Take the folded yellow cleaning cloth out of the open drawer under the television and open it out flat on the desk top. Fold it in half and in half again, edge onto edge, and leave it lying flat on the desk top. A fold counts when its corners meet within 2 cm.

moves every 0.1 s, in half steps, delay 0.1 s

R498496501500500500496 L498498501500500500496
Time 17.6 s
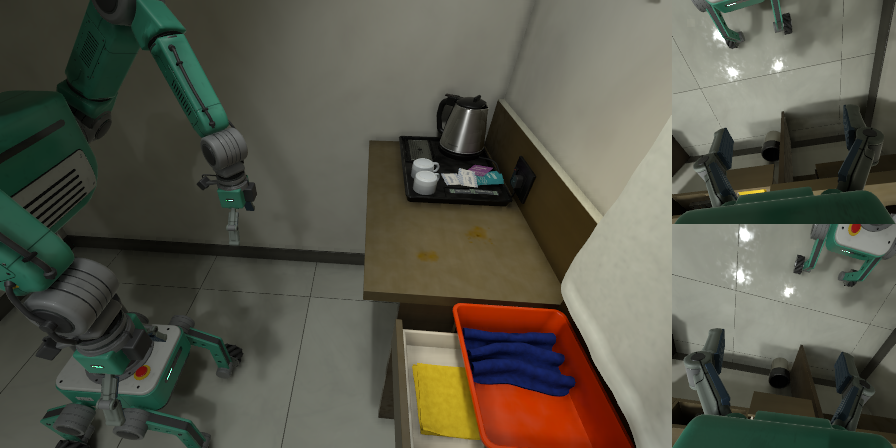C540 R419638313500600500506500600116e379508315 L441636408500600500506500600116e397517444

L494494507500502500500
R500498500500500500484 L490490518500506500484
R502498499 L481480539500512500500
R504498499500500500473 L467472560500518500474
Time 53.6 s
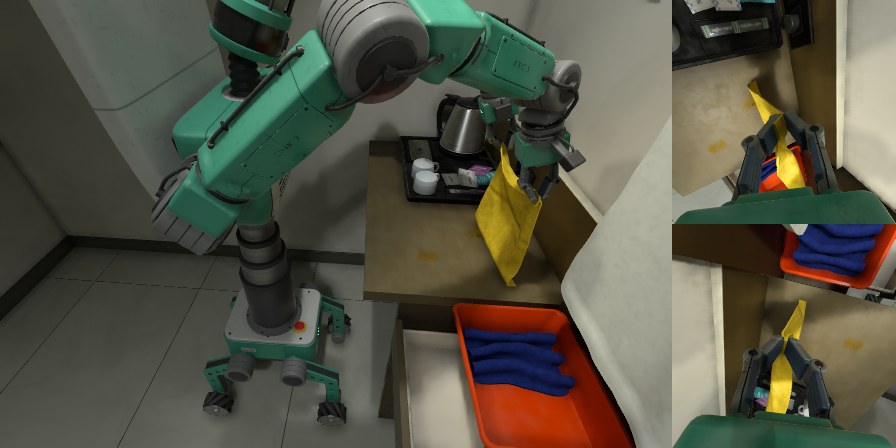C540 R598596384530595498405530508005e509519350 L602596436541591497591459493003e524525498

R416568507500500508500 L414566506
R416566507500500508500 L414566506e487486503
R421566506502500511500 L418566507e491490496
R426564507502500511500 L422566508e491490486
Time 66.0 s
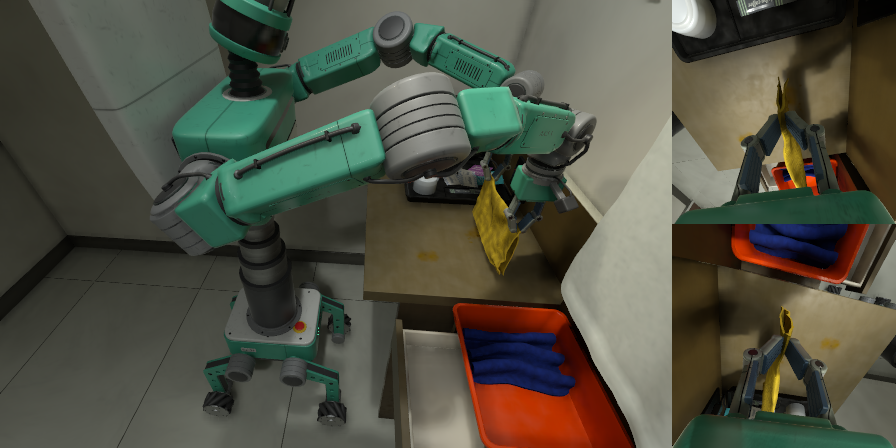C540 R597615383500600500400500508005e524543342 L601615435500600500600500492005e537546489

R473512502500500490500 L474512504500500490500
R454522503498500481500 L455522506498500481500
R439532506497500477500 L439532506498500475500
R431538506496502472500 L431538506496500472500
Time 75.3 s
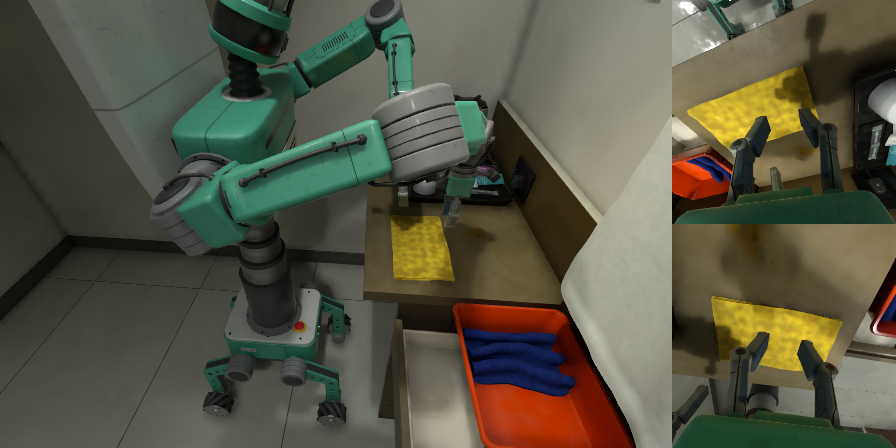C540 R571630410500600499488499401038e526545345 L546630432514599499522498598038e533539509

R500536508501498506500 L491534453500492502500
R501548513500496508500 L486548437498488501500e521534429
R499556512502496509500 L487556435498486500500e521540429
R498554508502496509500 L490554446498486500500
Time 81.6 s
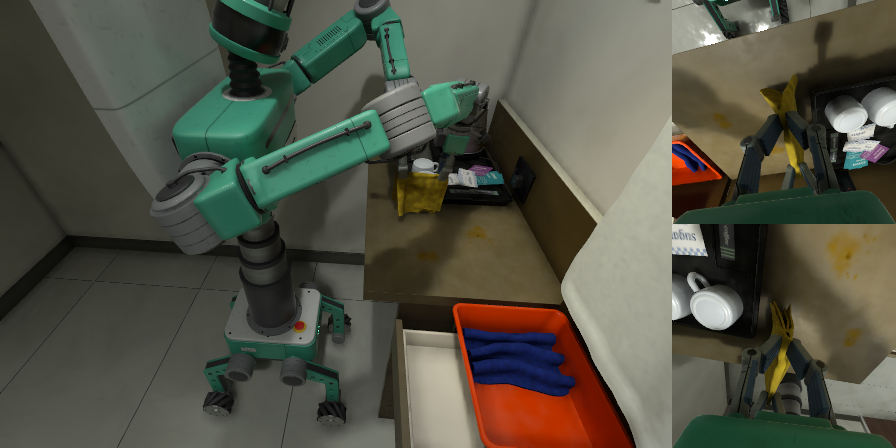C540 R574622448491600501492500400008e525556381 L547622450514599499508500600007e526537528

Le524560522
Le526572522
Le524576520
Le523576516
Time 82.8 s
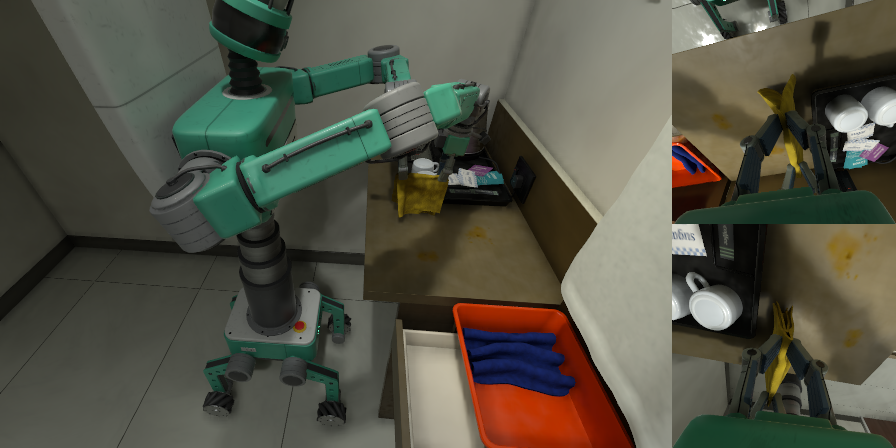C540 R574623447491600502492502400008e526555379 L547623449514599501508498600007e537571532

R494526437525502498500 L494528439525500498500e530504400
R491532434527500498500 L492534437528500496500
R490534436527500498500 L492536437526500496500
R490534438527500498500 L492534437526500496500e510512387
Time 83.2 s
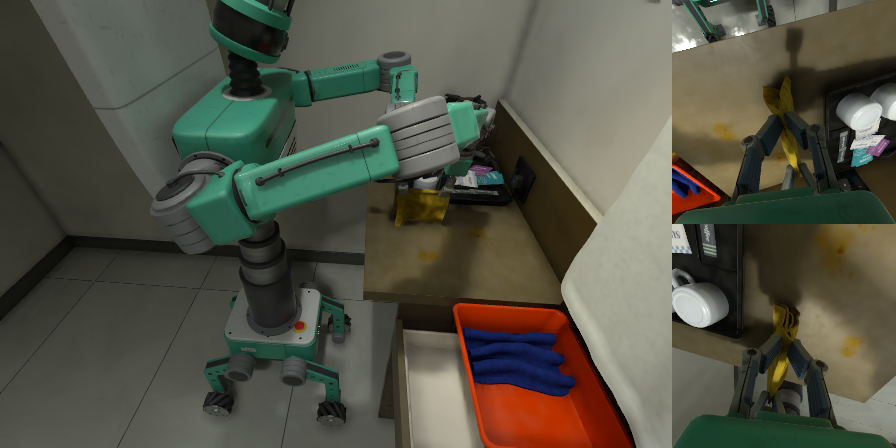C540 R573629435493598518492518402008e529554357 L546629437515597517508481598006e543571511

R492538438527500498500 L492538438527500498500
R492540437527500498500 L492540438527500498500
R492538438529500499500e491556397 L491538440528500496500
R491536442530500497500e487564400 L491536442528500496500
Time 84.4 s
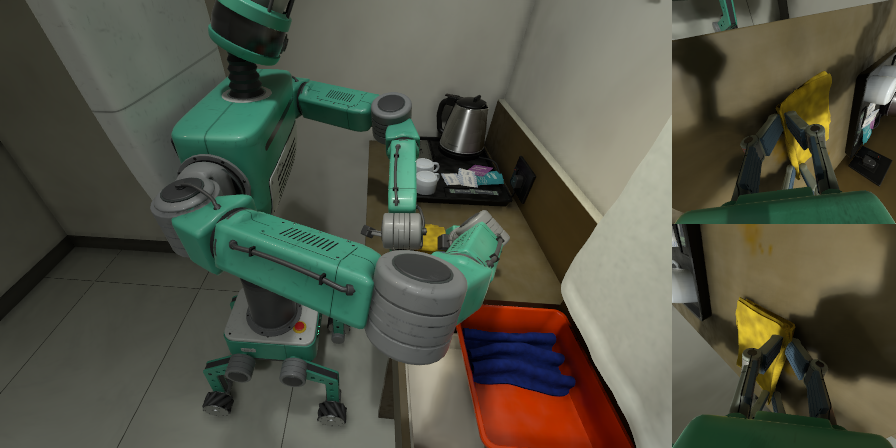C540 R570651401497578562493562422007e521579307 L543651404518577561506438578006e533584452

R497502495 L497502495e491518486
L498500501e497510497
hold
hold
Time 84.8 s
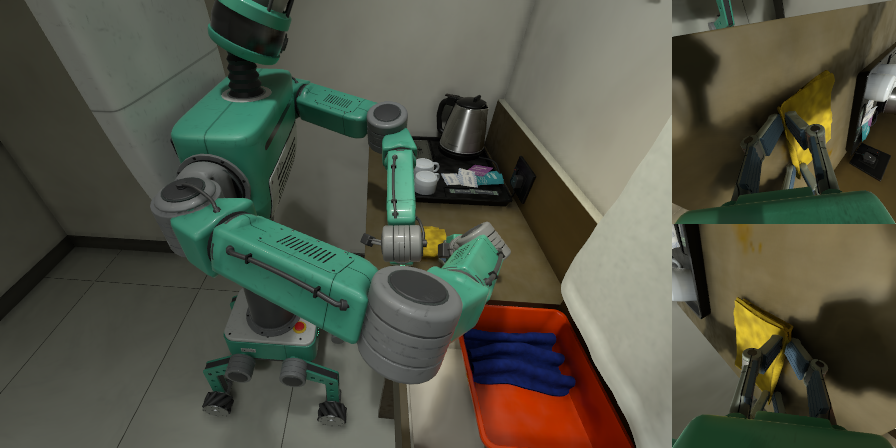C540 R570653399497577564493564423007e520581304 L543653401518576563506435576006e531587449

hold
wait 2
R499496504 L499498506
hold
R497496503
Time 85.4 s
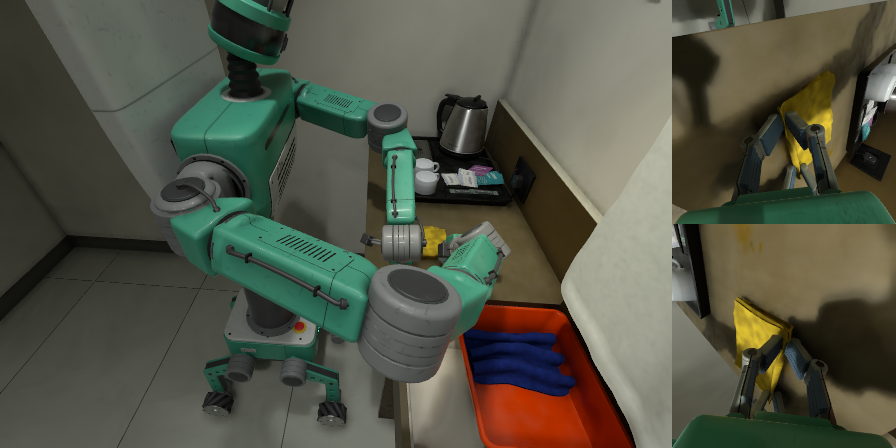C540 R570653399497577564493564423007e520581304 L543653402518576563506435576006e531588449

hold
hold
L499496506
L498496510500500498512e500488500
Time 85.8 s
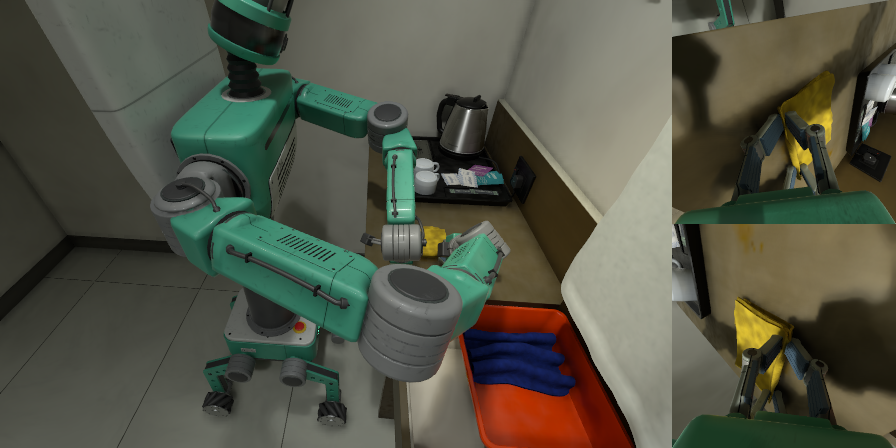C540 R570653399497577564493564423007e520581304 L543653402518576563506435576006e531588449

L499494514e501478502
L498490516500500500527e503480503
L499484514e504478507
L499480506500500500532e497474495
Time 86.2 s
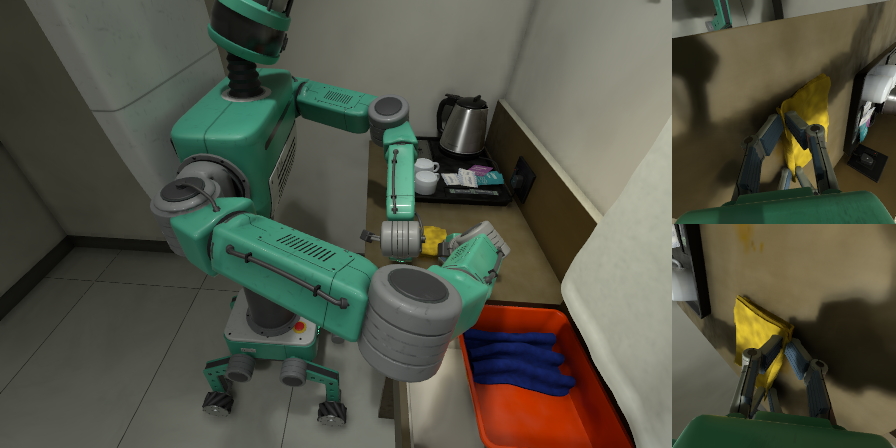C540 R570653399497577564493564423007e520581304 L543652404519575563506435576008e532584451

L496464489e488464483
L493450476498502501500e487470478
L493448478491510504497e495464495
L497454493482516506500e508448520
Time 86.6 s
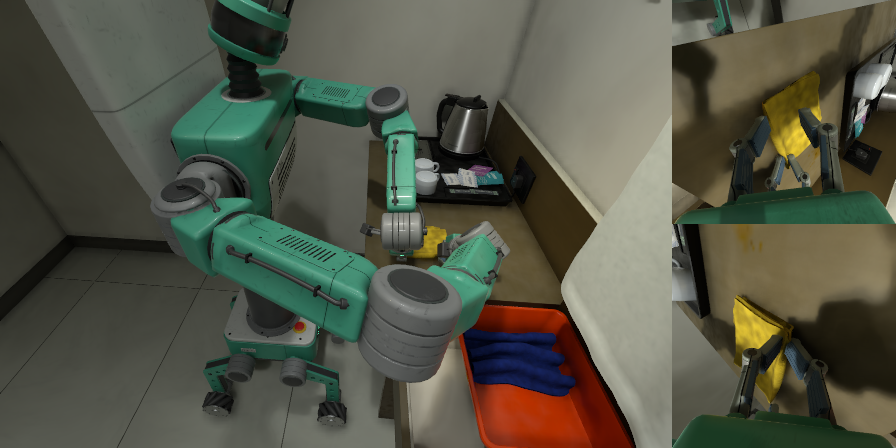C540 R570653399497577564493564423007e520581304 L542644401519576562508436577038e531577449

L501466515475524511500e525452557
L505470530470530515500
L509474541467534517503
L507476547468534515500
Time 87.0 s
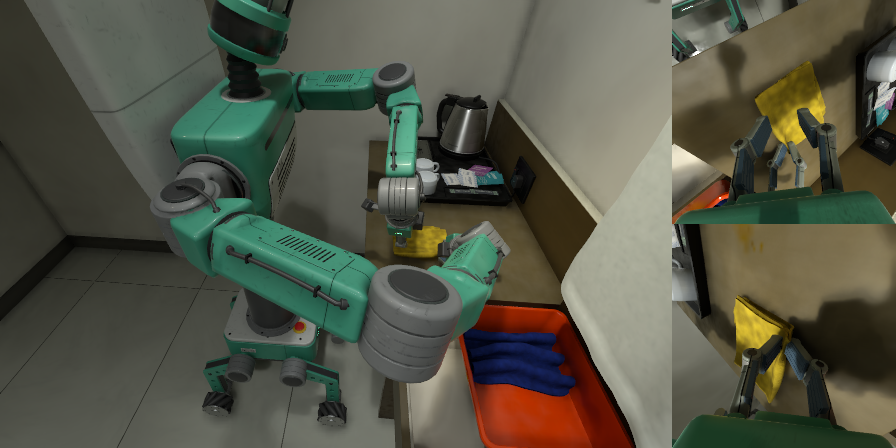C540 R570653399497577564493564423007e520581304 L543638404522588542527453584035e536567460

L508478551468532515500e532494625
L508482553468532515500e527510630
L510488552468532515500
L512492546470534515500
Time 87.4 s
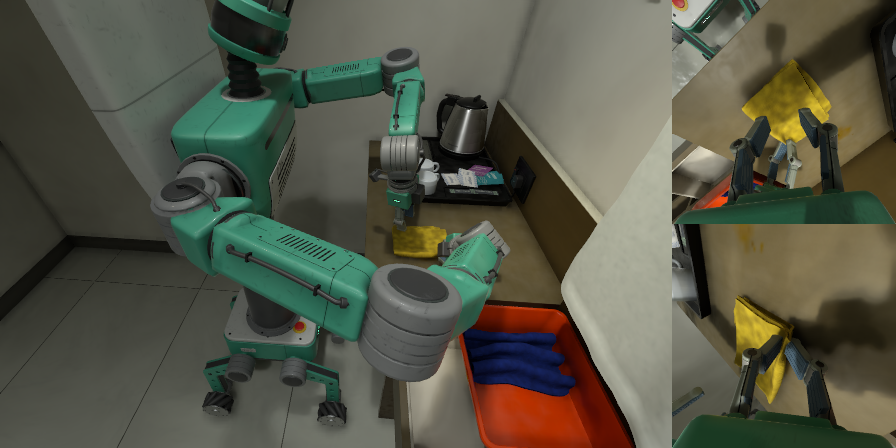C540 R570653399497577564493564423007e520581304 L545634415520597514552477583038e542564486

L515496541480538514500
L517498539491542512500e498522567
L524502537500546510500e498522551
L531504536504548509500e498518536
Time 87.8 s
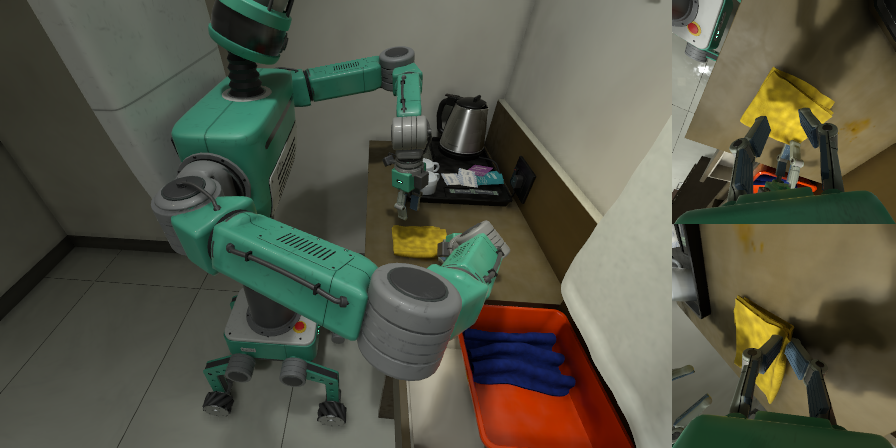C540 R570653399497577564493564423007e520581304 L549634423511599498575493566038e543568507

L535506535504548507500e497516528
L537508533504548507500e498518526
L538510530504548507500e499514514
L537512525504548507500e500516508
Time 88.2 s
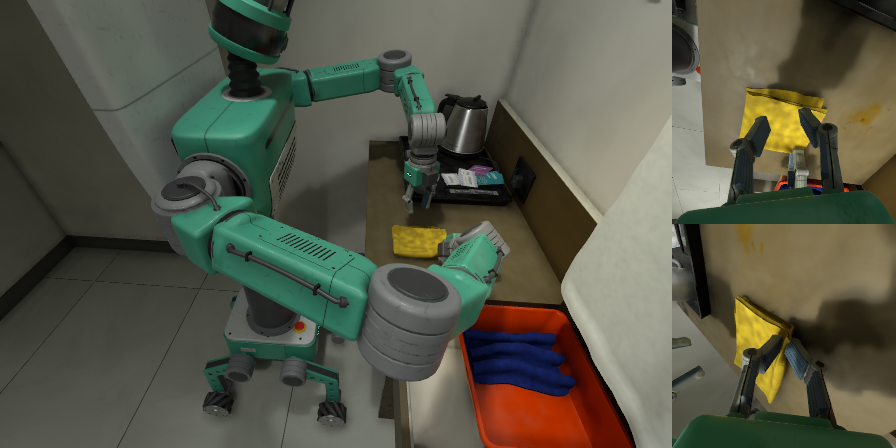C540 R570653399497577564493564423007e520581304 L556636430505600498593496536038e542571514

R498498501502500500500 L532516520505546505500e502518500
L525520514503540503500e502518499
L520532511502530500500e503524497
L517540508500522500500e503528497
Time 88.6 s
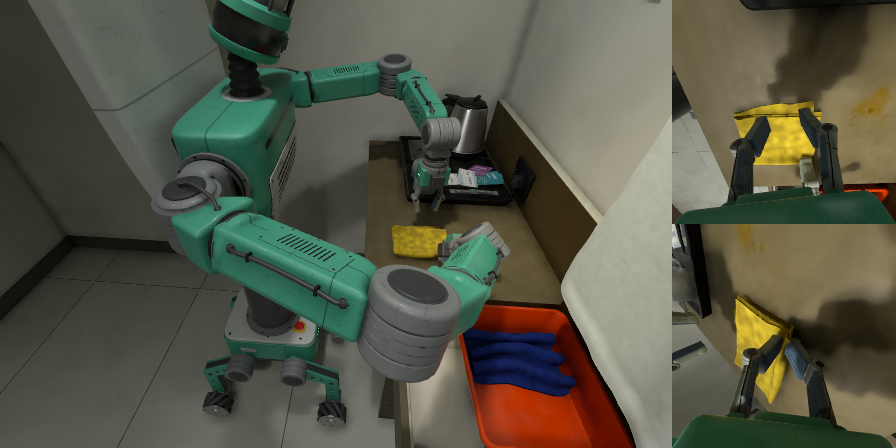C540 R570653400497576565493564424007e520581304 L563640434501600500600499506038e542574515

L511536507500514500500e503526495
Re502508500 L506522501500508500500
L500508500
L498504501
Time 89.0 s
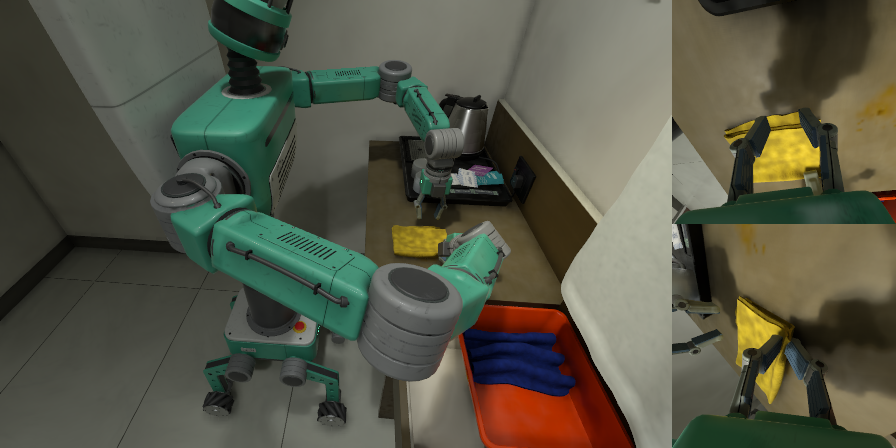C540 R570653400497576565493564424007e520581304 L566647434500600500600500497038e543579515

hold
hold
hold
L498504501500502498500
L498514500
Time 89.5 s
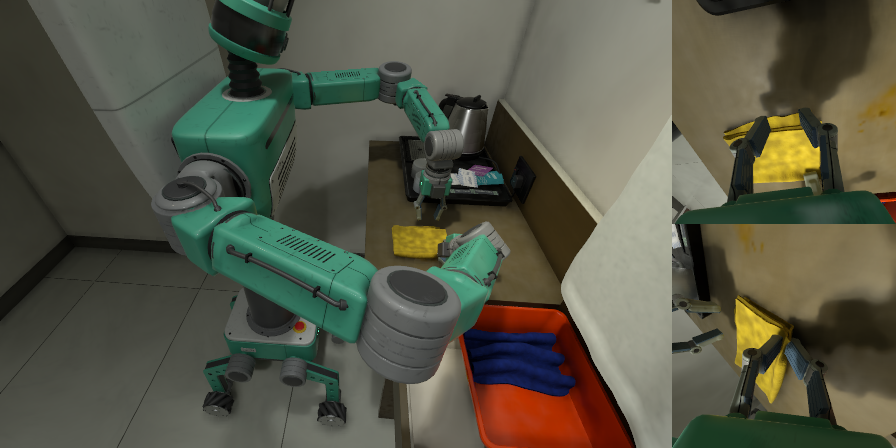C540 R570653399497576565493564424007e520582304 L566647434500600500600500497038e543580515

L498524500500502500500
L498530500500504500500
L498526501
L498516501498504500500
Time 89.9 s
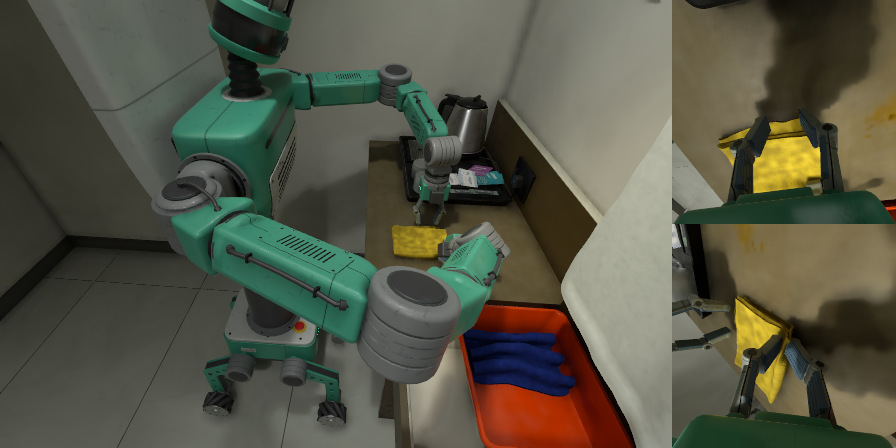C540 R570653399497576565493564424007e520582304 L566652434500600500600500495038e543582514

L500504500
hold
L499498496
L500498492
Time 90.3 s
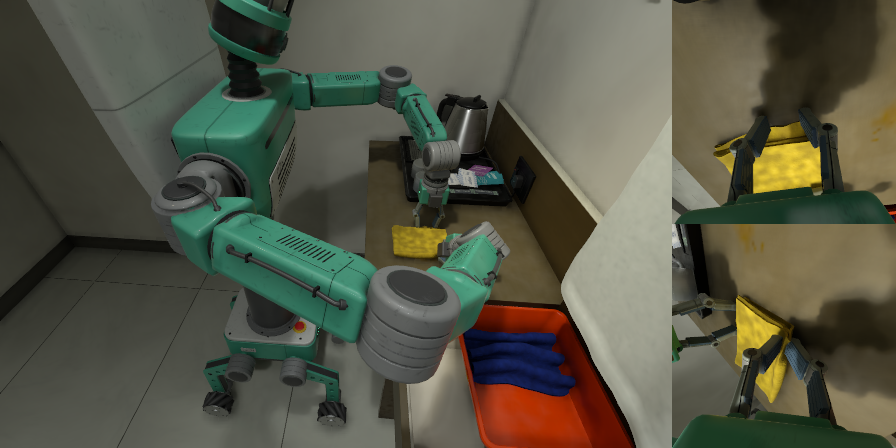C540 R570653400497576565493564424007e520582304 L566654434500600499600499493038e543583514

L501498486
L500498484
L499498485
L500498490
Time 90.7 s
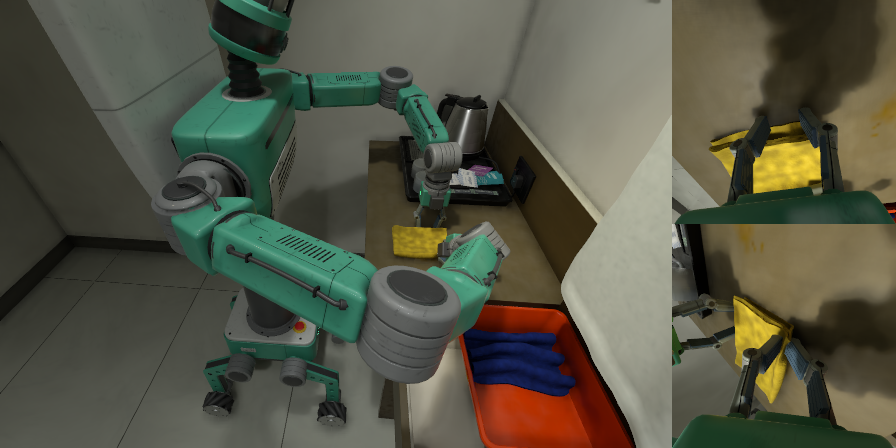C540 R570653400497576565493564424007e520582304 L566654431500600500600500493038e543583512

hold
hold
hold
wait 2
L500494502
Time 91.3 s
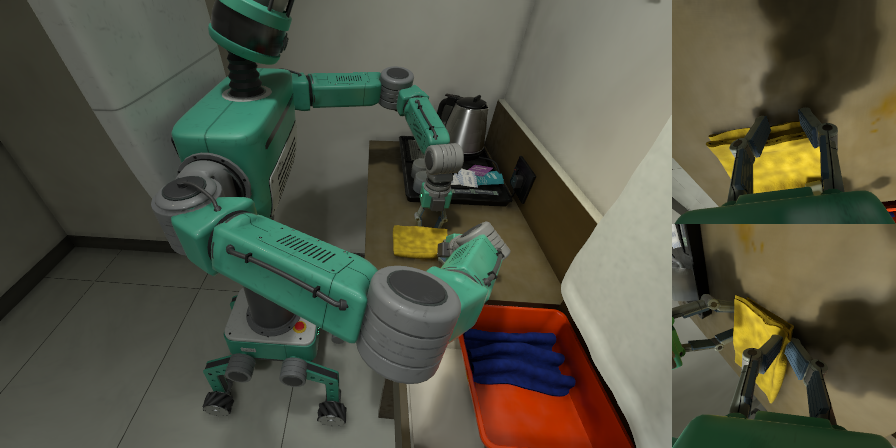C540 R570653400497576565493564424007e520582304 L566654430500600500600499493038e544582510

L500486508502500500500
L501476515
L506468526
L512462536500500500518e495492528
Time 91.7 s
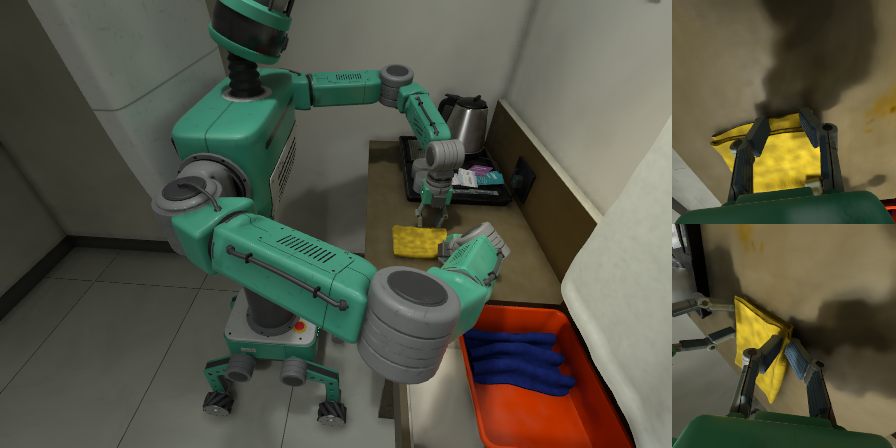C540 R570653399497576565493564424007e520582304 L567651432500600500600500493038e543581511

L524458537
L531458532
L531466524
L521472515
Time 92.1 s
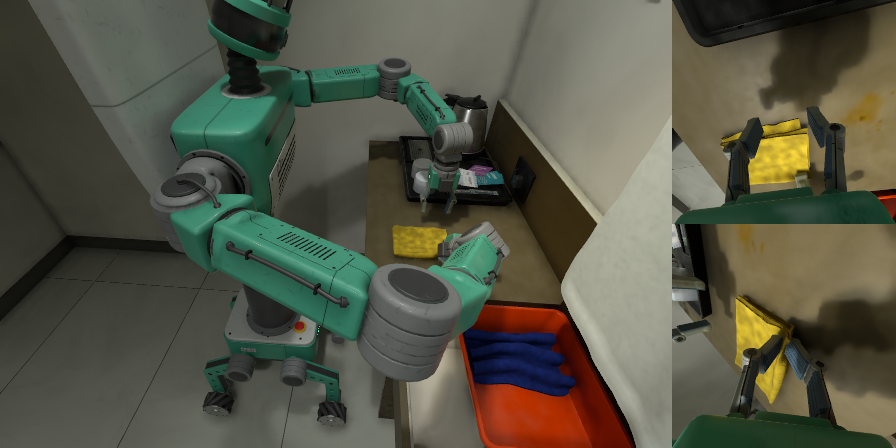C540 R570653400497576565493564424007e520581304 L572644439500600500600500493056e542577517

L511484507
hold
hold
L498498501
L496498501
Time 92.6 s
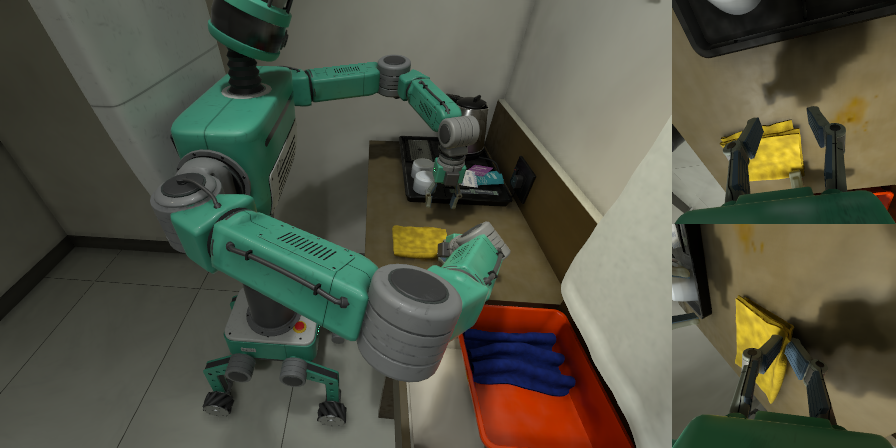C540 R570653400497576565493564424007e520581304 L575641440500600500600500493056e542576517

R500496502 L491504496500498500500
R499494504500500500507 L484512490500498500488
R499492506 L474524481
R498488508500500498519 L466534478498498500482
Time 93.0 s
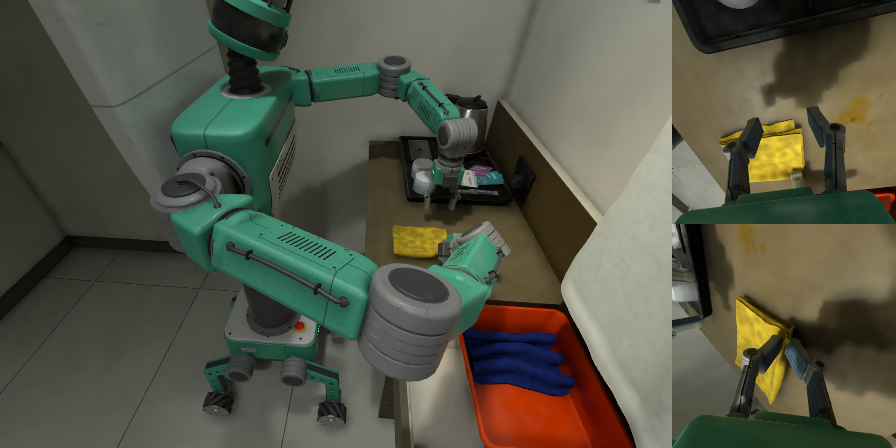C540 R570653400497576565493564424007e520581304 L573643439500600501600500494056e542576517

R498486510 L470538479
R498488510500500500522 L478536487500498500500e505528489
R498490510 L487532493500498500500
R500490508 L491528496
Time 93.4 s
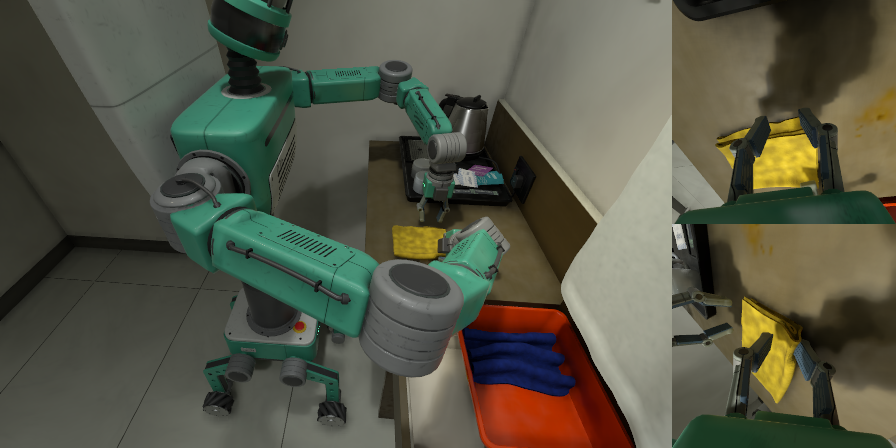C540 R570651401497576565493565424032e521580305 L568650435500600500600500495038e543580514

L496516499
hold
hold
L499500498
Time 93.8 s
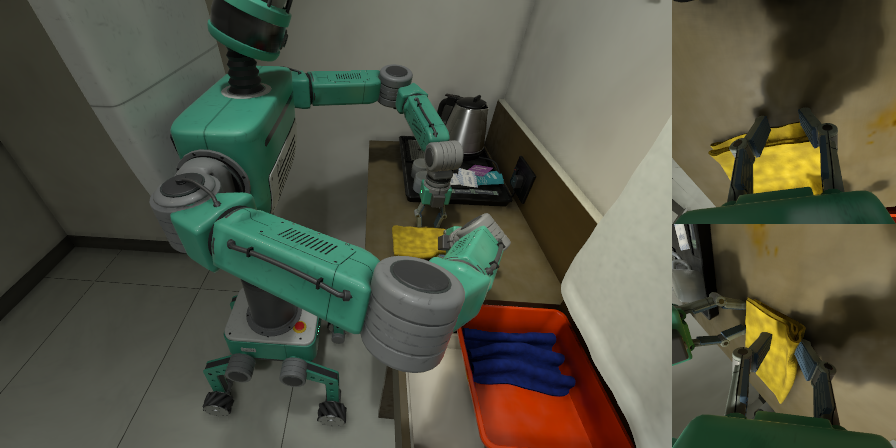C540 R570650402497576565493565424032e521579306 L567654434500600500600500496038e543582514

L499500494
L502500492
L502500490
L502500490
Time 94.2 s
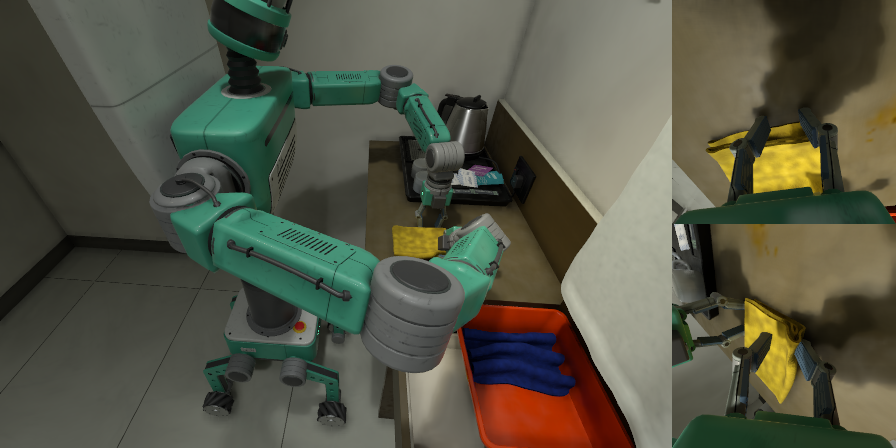C540 R570650402497576565493565424032e521579305 L567654433500600500600500496038e543582512

L502500490
L501500494
hold
hold
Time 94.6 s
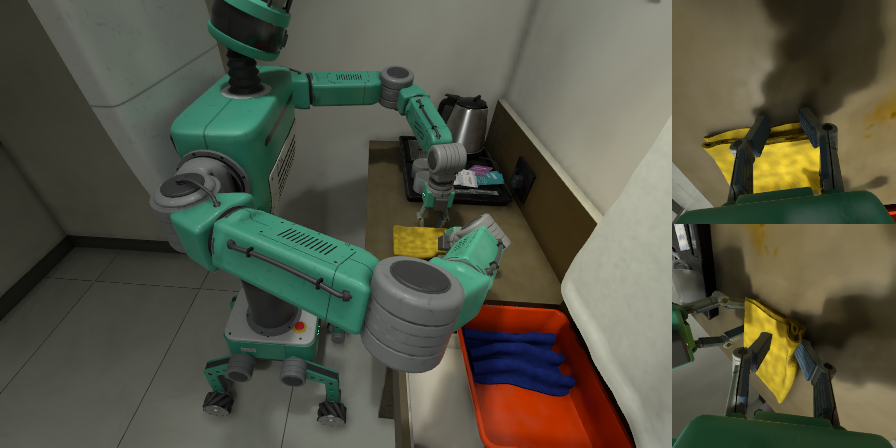C540 R570650402497576565493565424032e521579305 L568654431500600500600500496038e544582510

R498496501 L498498500
R498494501 L498496501
R499480498 L498486508
R497466493 L496474516e499494514
R498450491498498500500e497490495 L493462521500496498500e496488524
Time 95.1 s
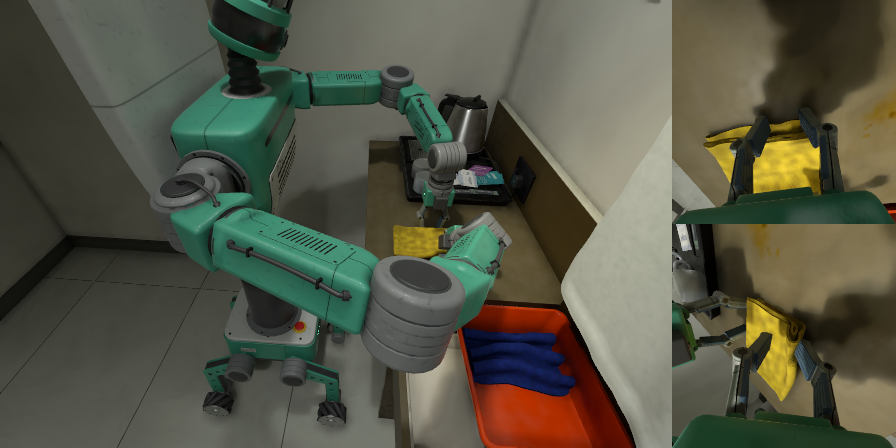C540 R570648402497576565493565424032e521579305 L568653432500600500600500496038e544581511

R498446491494498501500e498472500 L488456524499490498500
R501458496488500499500e505460514 L481458518497474497500
R503476507484500500500e513460530 L469462509497460495500
R503490515479500501500e522470544 L461466501497452493500
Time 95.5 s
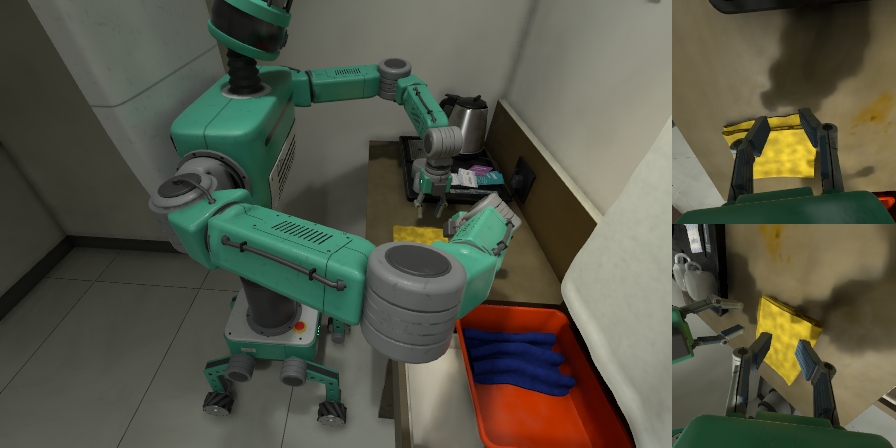C540 R570639400497580560493560420032e520572304 L565645435502600499600498509038e542578516

R506490520479500501500e523472549 L455466498497450493500
R505492524479500501500e522472553 L453472497497450493500
R502494525479500501500e522472556 L456476496497450493500
R502496525479500501500 L462484495497450495500
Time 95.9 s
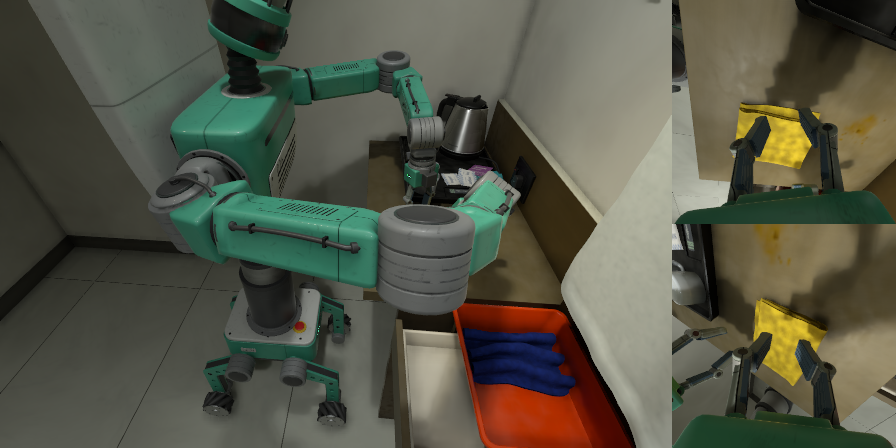C540 R572638404496588548493548412032e524565313 L556639435508600499590493543038e542573519

R502496525479500501500 L469490493495450497500
R503500523477500503500 L474496490495450497500e503502488
R502500525475500502494 L474498488494452499494e503506486
R502502527475500500500 L477500484494450499500e505508489
